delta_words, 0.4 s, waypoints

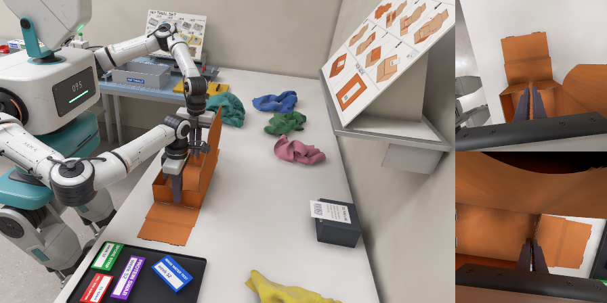R -110 662 765, 0 100 1, -16 1 -99, 5. L -74 620 979, 0 100 0, 99 0 -17, 7. Base. Camera 695, 4 53 85, 100 -8 0

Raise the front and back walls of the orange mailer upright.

R left 1 up 2 near 7 tipleft 1 open 2 L down 7 away 1 tipaway 0 open 2 B500500500
